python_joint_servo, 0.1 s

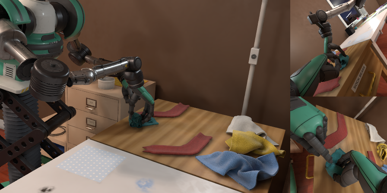R joints 74 26 -79 98 56 -76 34, 472 14 211, -24 -18 -95, 76 58 -30, 22, tips 15 28 124, 21 65 125, 4 65 125, -13 66 122, -28 68 109. L joints -5 45 -13 124 76 -33 -42, 425 106 211, 30 -40 -86, -52 69 -50, 0, tips 33 -78 94, 28 -110 121, 6 -41 64, -10 -37 59, -22 -37 55. Torso joints 201. Base. Camera 748 -1023 670, -22 92 -33, 97 25 7
right.servo_j([1.291, 0.450, -1.387, 1.719, 0.971, -1.320, 0.591])
right.gripper.move(0.022)
right.move_thumb(0.015, 0.028, 0.124)
right.move_index(0.021, 0.065, 0.125)
right.move_middle(0.004, 0.065, 0.125)
right.move_ring(-0.013, 0.066, 0.122)
right.move_little(-0.028, 0.068, 0.109)
left.servo_j([-0.081, 0.787, -0.224, 2.165, 1.322, -0.577, -0.735])
left.gripper.move(0.000)
left.move_thumb(0.033, -0.078, 0.094)
left.move_index(0.028, -0.110, 0.121)
left.move_middle(0.006, -0.041, 0.064)
left.move_ring(-0.010, -0.037, 0.059)
left.move_little(-0.022, -0.037, 0.055)
torso.move(0.201)
base.move(0.000, 0.000, 0.000)

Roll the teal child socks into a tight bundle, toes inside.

right.servo_j([1.329, 0.355, -1.388, 1.578, 1.062, -1.422, 0.537])
right.gripper.move(0.015)
right.move_thumb(0.016, 0.036, 0.123)
right.move_index(0.021, 0.062, 0.125)
right.move_middle(0.004, 0.063, 0.125)
right.move_ring(-0.013, 0.061, 0.122)
right.move_little(-0.028, 0.063, 0.109)
left.servo_j([-0.080, 0.787, -0.224, 2.165, 1.323, -0.577, -0.736])
left.move_thumb(0.032, -0.078, 0.094)
